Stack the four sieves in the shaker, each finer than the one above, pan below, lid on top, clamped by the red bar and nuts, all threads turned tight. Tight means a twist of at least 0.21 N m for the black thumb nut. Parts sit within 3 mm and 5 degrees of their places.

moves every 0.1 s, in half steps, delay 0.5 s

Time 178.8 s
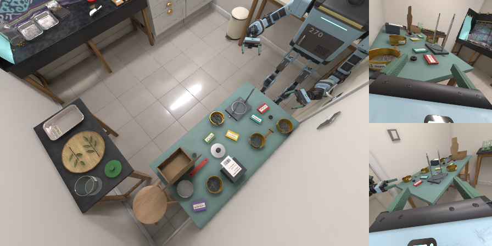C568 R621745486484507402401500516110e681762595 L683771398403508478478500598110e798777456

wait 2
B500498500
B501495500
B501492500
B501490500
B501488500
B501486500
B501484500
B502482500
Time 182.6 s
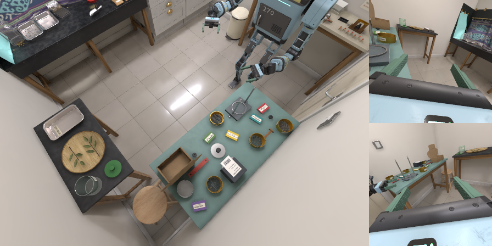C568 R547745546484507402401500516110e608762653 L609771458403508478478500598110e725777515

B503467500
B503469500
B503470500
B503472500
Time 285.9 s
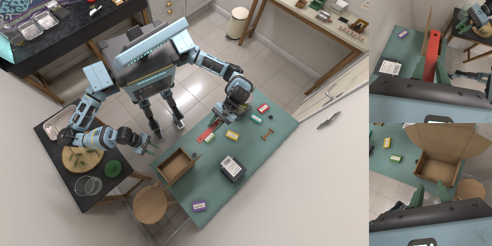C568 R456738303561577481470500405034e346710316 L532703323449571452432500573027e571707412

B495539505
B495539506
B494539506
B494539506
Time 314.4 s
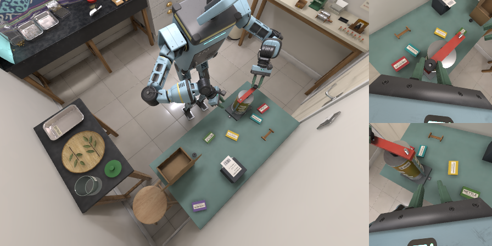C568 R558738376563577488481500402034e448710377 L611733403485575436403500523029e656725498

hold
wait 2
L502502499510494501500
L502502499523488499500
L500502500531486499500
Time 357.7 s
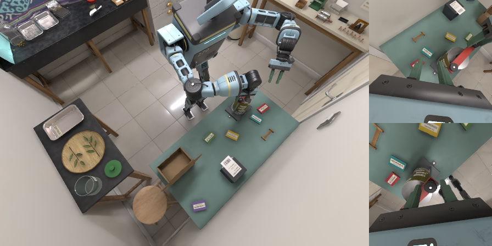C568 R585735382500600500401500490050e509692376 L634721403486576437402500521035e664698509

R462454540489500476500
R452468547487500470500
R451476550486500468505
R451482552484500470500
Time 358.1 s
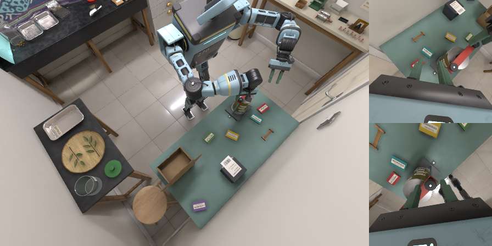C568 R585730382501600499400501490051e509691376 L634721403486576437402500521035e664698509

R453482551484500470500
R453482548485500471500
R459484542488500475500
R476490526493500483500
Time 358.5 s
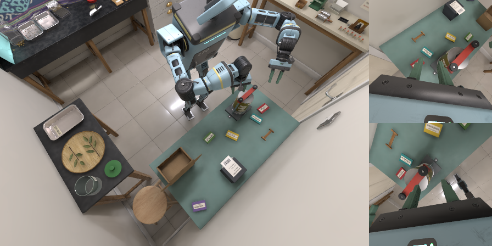C568 R577721390519598490402518489057e498687372 L634721403486576437402500521035e664698509

R493498507498500494503
hold
hold
hold
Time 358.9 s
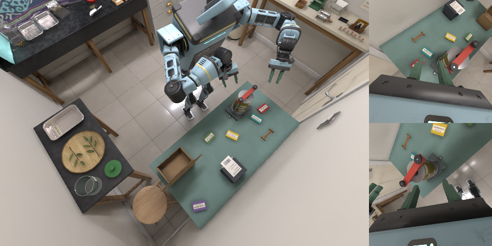C568 R566717401541589479409538486058e484688370 L634721403486576437402500521035e664698509

R498500501
hold
hold
hold
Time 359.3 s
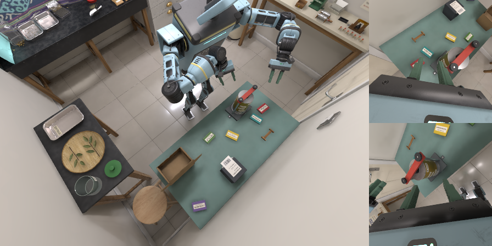C568 R565716403545586477411543485061e481688370 L634721403486576437402500521035e664698509

hold
hold
hold
hold
hold
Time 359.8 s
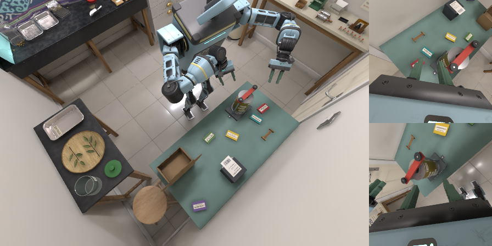C568 R564716403545586477411543485061e481688370 L634721403487576437402500521035e664698509

hold
hold
hold
hold
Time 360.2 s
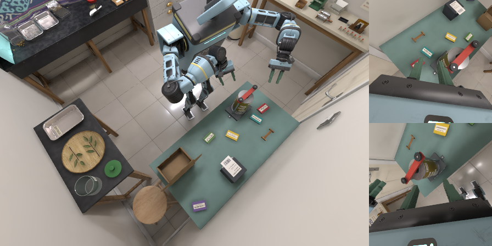C568 R564716403545586477411543485061e481688370 L634721403486576437402500521035e664698509

hold
hold
hold
hold
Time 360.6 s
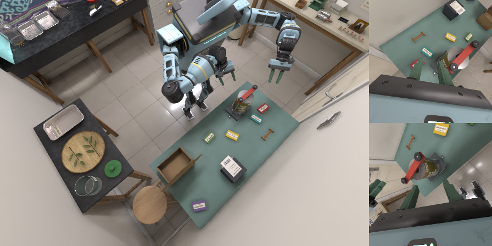C568 R564716403545586477411543485061e481688370 L634721403486576437402500521035e664698509

done
